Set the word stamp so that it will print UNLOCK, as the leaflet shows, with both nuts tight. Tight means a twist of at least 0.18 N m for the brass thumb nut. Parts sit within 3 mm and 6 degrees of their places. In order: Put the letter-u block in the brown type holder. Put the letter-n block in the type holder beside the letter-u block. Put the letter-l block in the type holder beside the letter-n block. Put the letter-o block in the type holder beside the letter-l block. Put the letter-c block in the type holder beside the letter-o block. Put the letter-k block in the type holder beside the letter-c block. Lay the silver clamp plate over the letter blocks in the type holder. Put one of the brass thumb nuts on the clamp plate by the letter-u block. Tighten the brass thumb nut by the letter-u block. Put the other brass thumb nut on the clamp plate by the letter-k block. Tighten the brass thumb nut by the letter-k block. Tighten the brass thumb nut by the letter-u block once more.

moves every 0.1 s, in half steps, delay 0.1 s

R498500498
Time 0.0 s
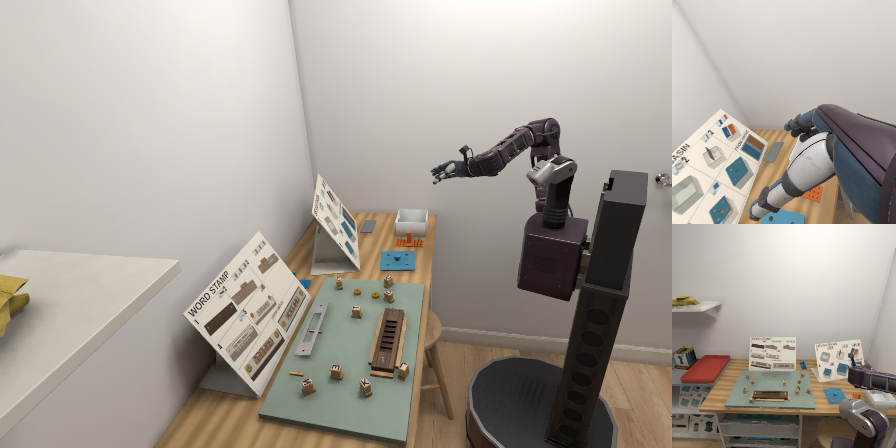C527 R572622564414549515517500598081t513490603i518589604m503590605r489590602l476588586e662595568

R498498498
R498490498e500490500
R500478498e500478500
R500468498e500466500
R500460498e500460500
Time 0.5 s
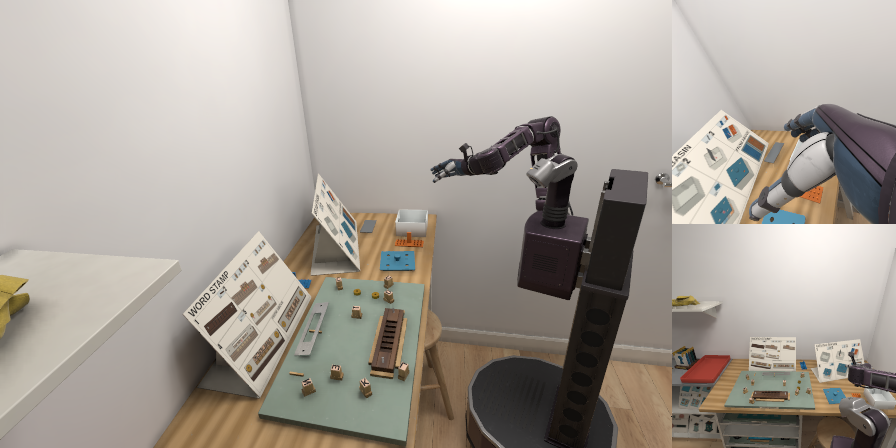C527 R572619564414549515518500598081t513490603i518589604m503590605r489590602l476588586e662591568

R498450498e500456500
R498444498e502454500
R498450500e500456500
R498456500e500456500
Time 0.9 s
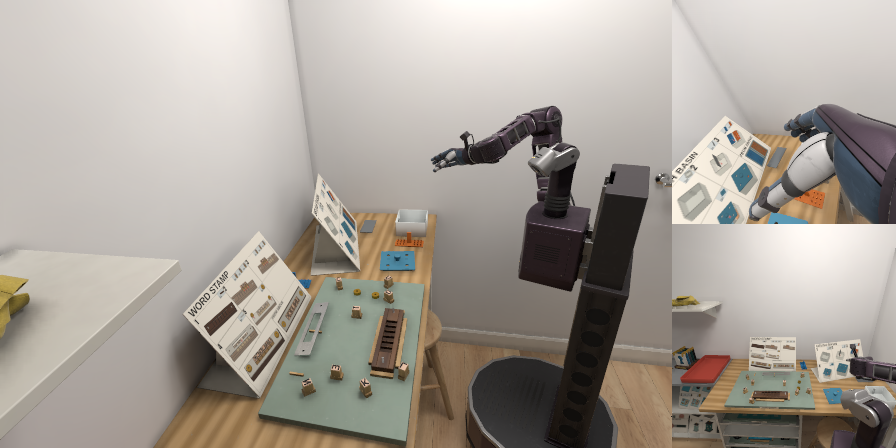C527 R572609564414549515517500598081t513490603i518589604m503590605r489590602l476588586e662582568

R498458498e500456500
R498456498e500456500
R498454498e500456500
R500456498e500456500
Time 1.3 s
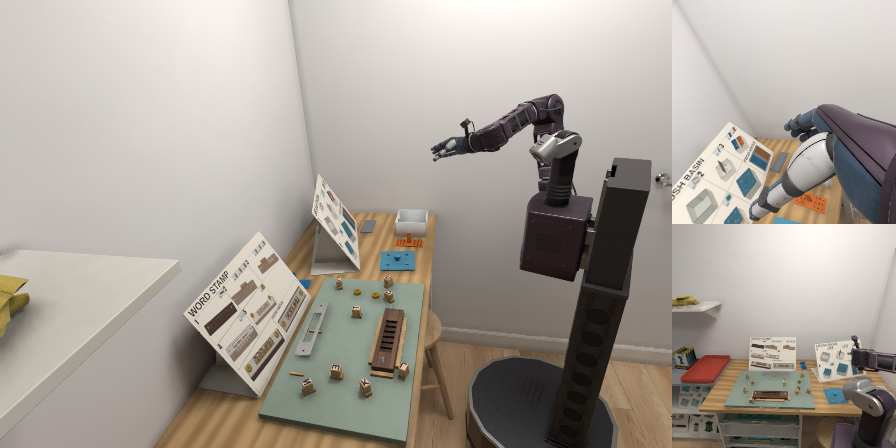C527 R572600564414549515517500598081t513490603i518589604m503590605r489590602l476588586e662573568

R500456498e500456500
R498458498e500456500
R498456498e500456500
R498456498e500456500
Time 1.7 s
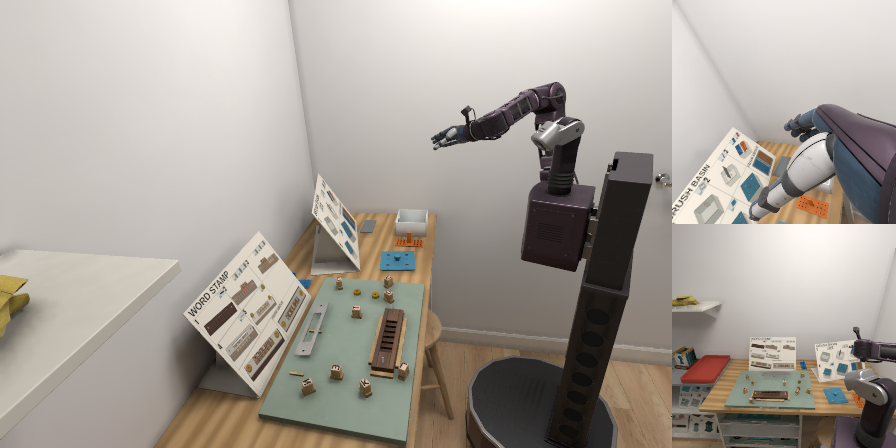C527 R572591564414549515517500598081t513490603i518589604m503590605r489590602l476588586e662564568

R498456500e500456500
R498456500e500456500
R498458498e500456500
R500458498e500456500
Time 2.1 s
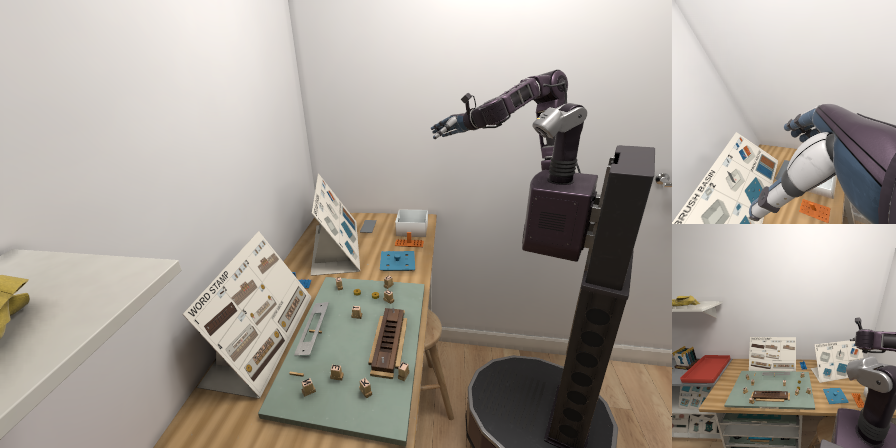C527 R572581564414549515517500598081t513490603i518589604m503590605r489590602l476588586e662555568

R500456498e500456500
R498456498e500456500
R498458498e500456500
R498462498e498456500
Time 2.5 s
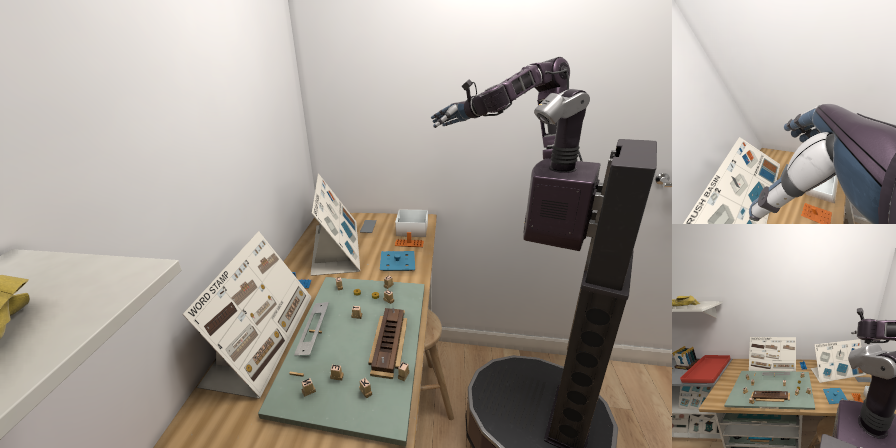C527 R572573564414549515517500598081t513490603i518589604m503590605r489590602l476588586e662546568

R498470498e498458500
R498482498e498472500
hold
hold
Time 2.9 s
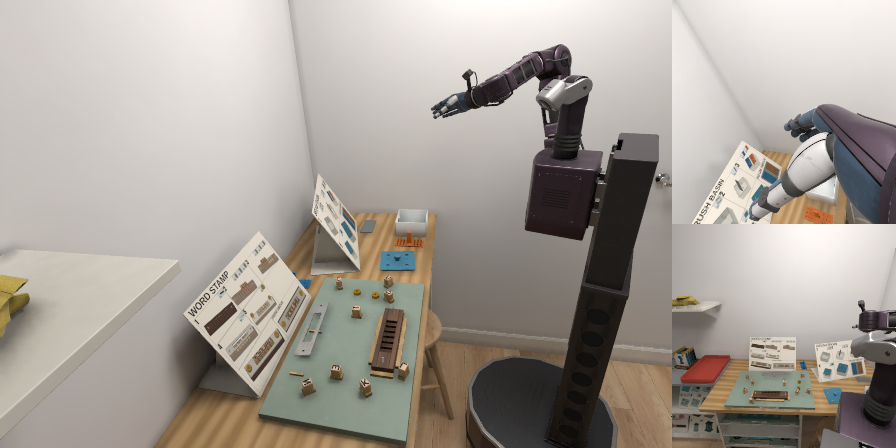C527 R572567564414549515517500598081t513490603i518589604m503590605r489590602l476588586e662540568

hold
R500496498
R500488498e500490500
R498478498e500478500
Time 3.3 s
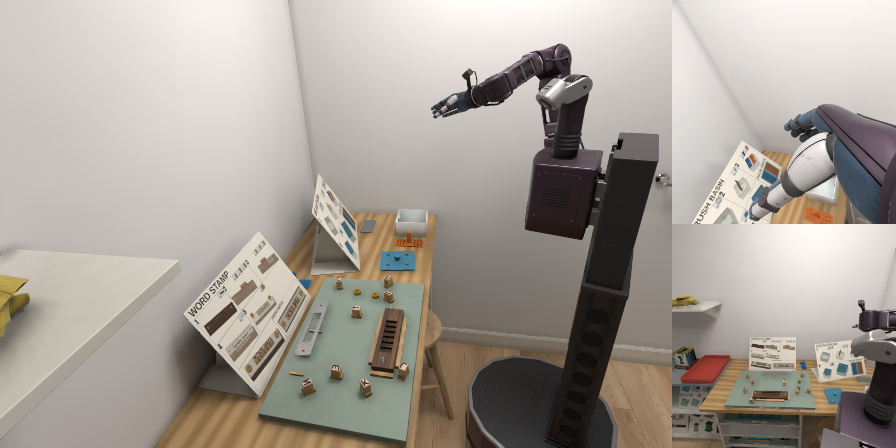C527 R572567564414549515518500598081t513490603i518589604m503590605r489590602l476588586e662539568

R498468498e498466500
R498458498e500460500
R498448498e502456500
R498446498e502456500
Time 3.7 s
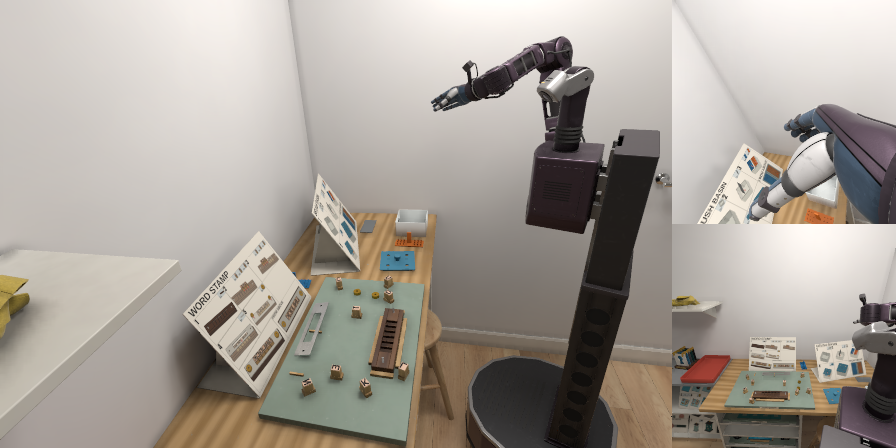C527 R572559564414549515518500598081t513490603i518589604m503590605r489590602l476588586e662532568

R498450498e500456500
R498454498e500456500
R498456498e500456500
R498458498e500456500
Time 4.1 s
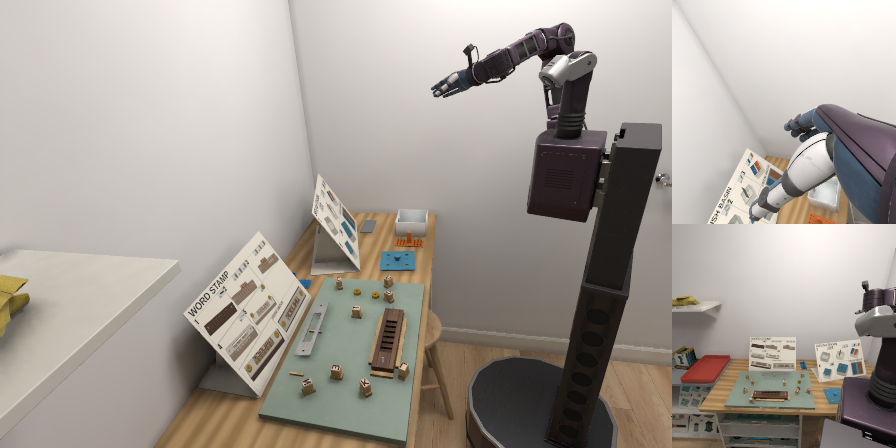C527 R572549564414549515518500598081t513490603i518589604m503590605r489590602l476588586e662523568

R498458498e500456500
R498456498e500456500
R498456498e500456500
R500456498e500456500
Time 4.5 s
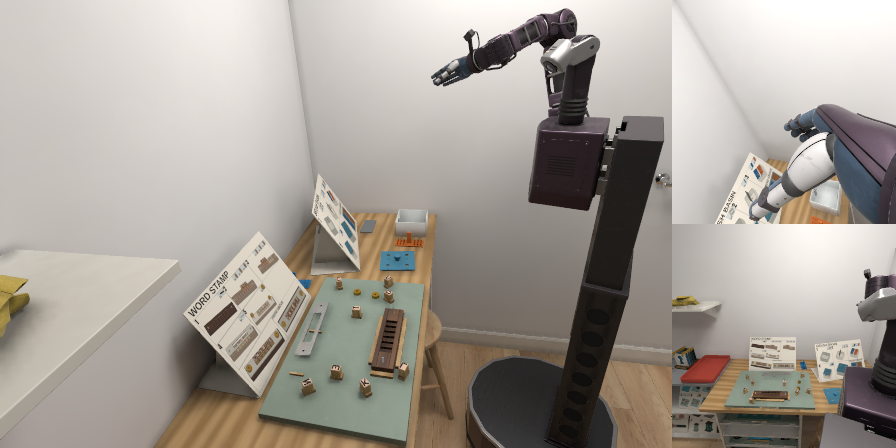C527 R572540564414549515517500598081t513490603i518589604m503590605r489590602l476588586e662514568

R500454498e500456500
R498454498e500456500
R498456498e500456500
R498458498e500456500
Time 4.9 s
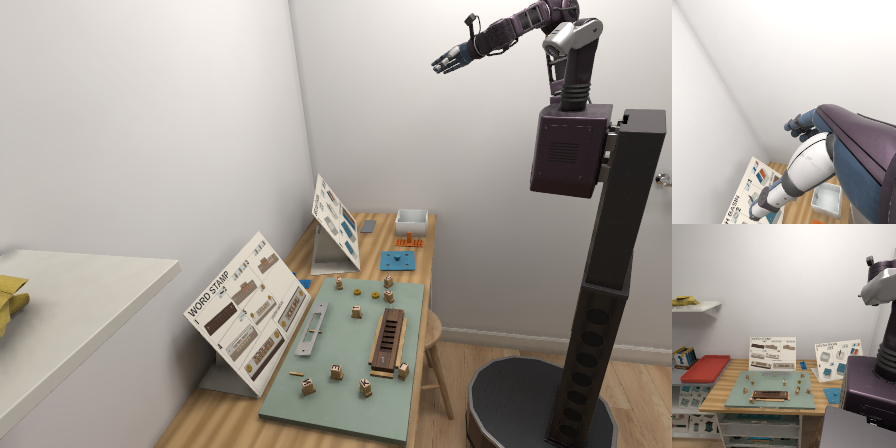C527 R572531564414549515517500598081t513490603i518589604m503590605r489590602l476588586e662504568

R498458498e500456500
R498456498e500456500
R498456498e500456500
R498456498e500456500
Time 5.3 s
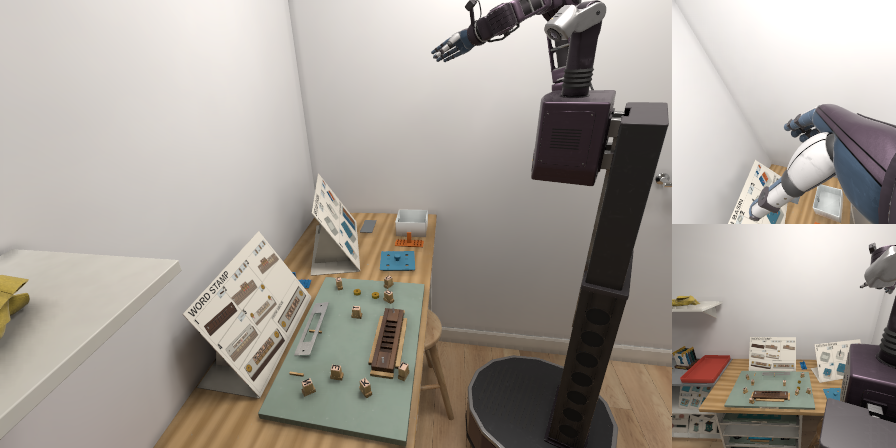C527 R572522564414549515517500598081t513490603i518589604m503590605r489590602l476588586e662495568

R498456498e500456500
R498462498e500456500
R498472498e498458500
R498482498e498472500
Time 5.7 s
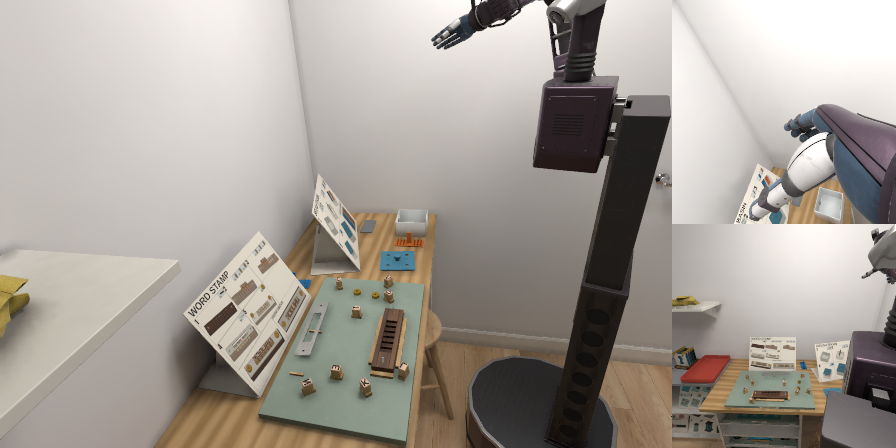C527 R572514564414549515517500598081t513490603i518589604m503590605r489590602l476588586e662486568

R498492498
hold
hold
hold
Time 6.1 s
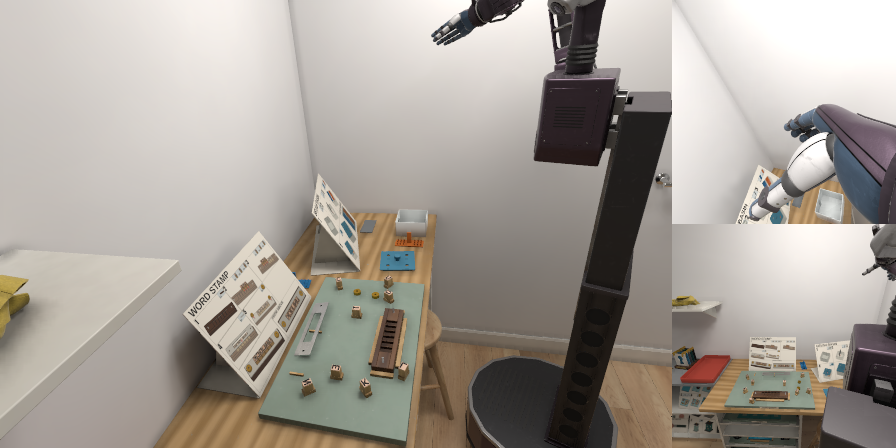C527 R572512564414549515517500598081t513490603i518589604m503590605r489590602l476588586e662485568

B500501500
B499509500
B498522501
B497537501
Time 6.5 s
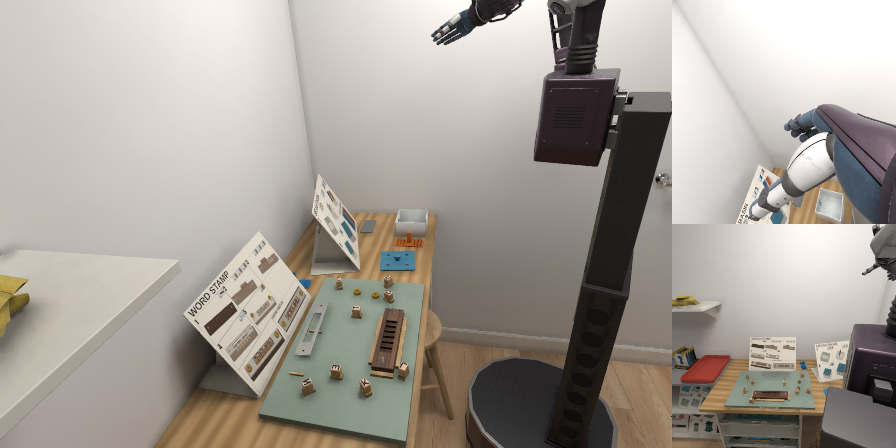C527 R572512563414549515517500598081t513490603i518589604m503590605r489590602l476588586e660485565

B496549501
B495558501
B494561502
B494561502
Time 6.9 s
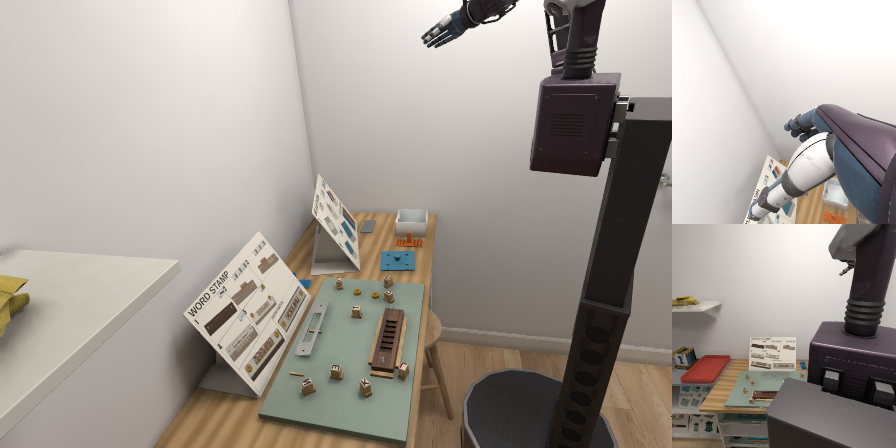C527 R557512540414549515517499599081t513490603i518589604m503590605r489590602l476588586e647485545

B495556502
B496548501
B497536501
B498522501
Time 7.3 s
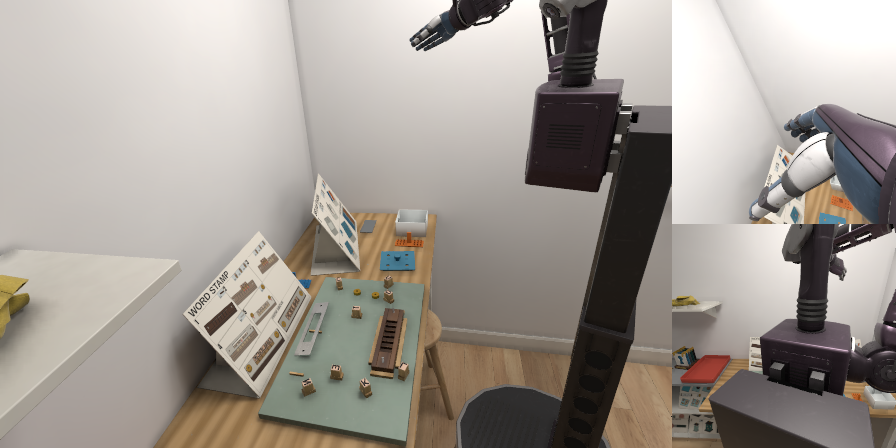C527 R547512522414549515517499599081t513490603i518589604m503590605r489590602l476588586e637485528

B500510502
B503508509
B507516520
B512528533
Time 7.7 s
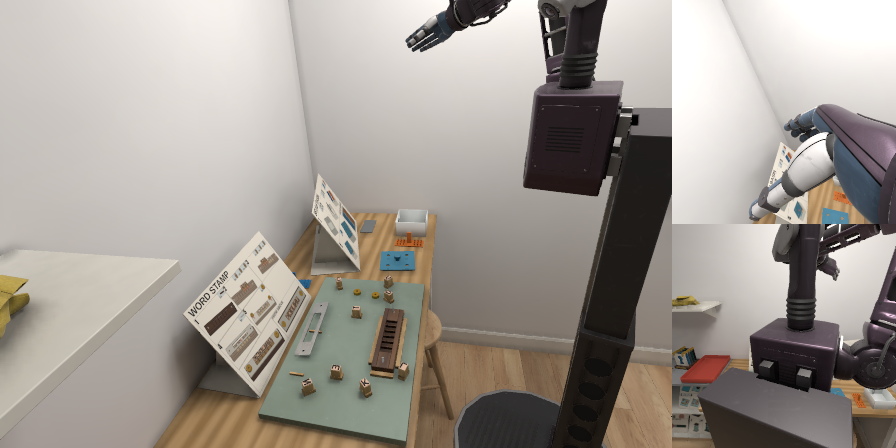C527 R544512519413549512514500599081t513490603i518589604m503590605r489590602l476588586e631485525

B516539544
B519548555
B520555563
B522561569
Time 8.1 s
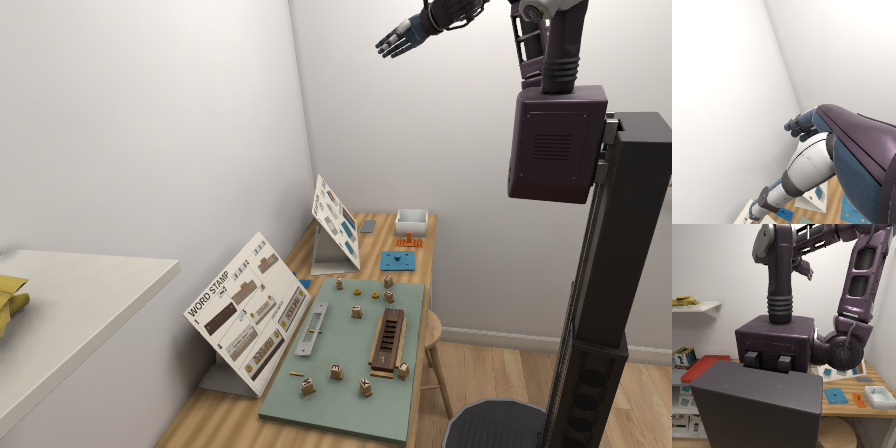C527 R517513491413549499499499600081t513490603i518589604m503590605r489590602l476588586e605485511

B523564572
B524565574
B523564574
B523562570
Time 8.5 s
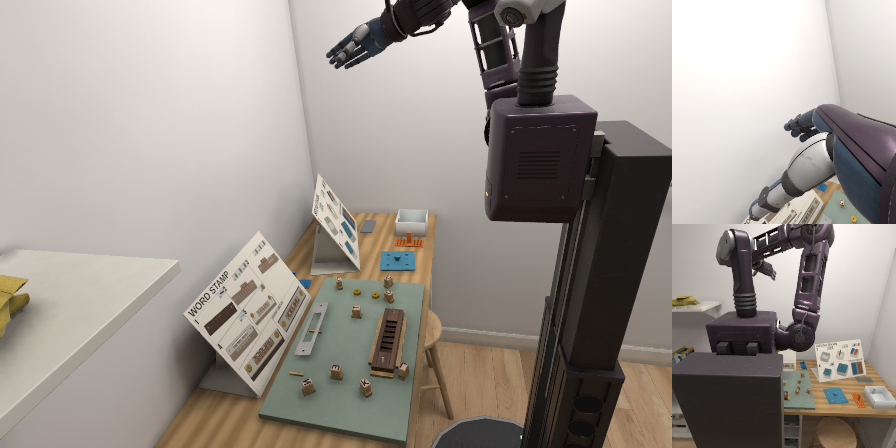C527 R491512449415549481478500597081t513490603i518589604m503590605r489590602l476588586e572485487

B521556564
B519550557
B516542548
B513532537
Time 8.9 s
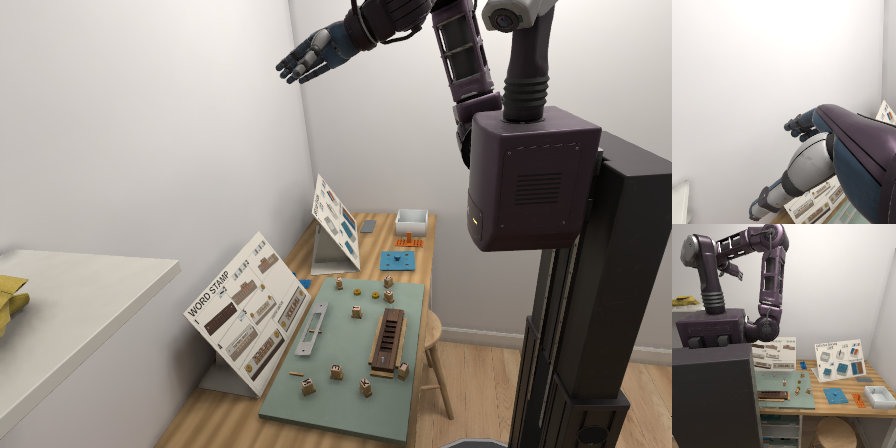C527 R476512411420549467462499592081t513490603i518589604m503590605r489590602l476588586e550485463

B508521525
B504511513
hold
hold
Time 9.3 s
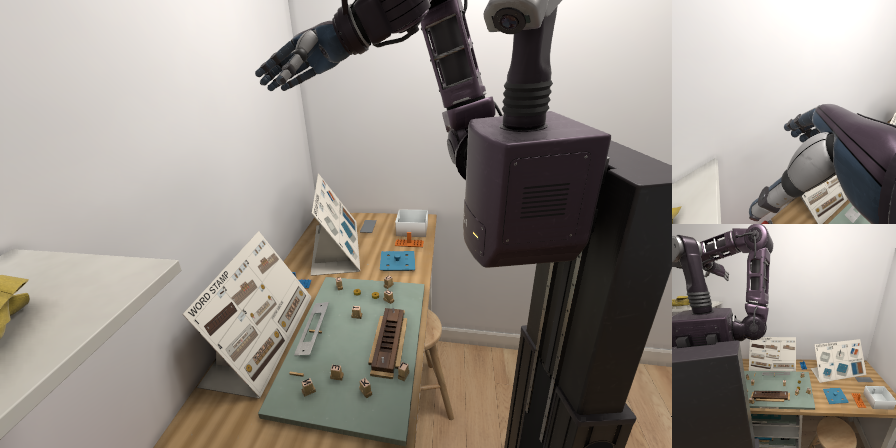C527 R474512400421549463457499590081t513490603i518589604m503590605r489590602l476588586e545485456

hold
hold
hold
hold
